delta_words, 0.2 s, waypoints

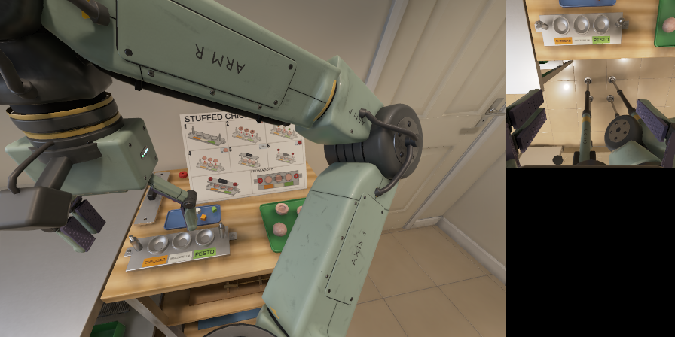R -148 215 146, 0 100 0, 99 0 14, 116. Base. Camera 476, 0 60 80, 100 0 0

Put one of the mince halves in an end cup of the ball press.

R right 17 down 16 away 25 cw 8 close 40 B500500500
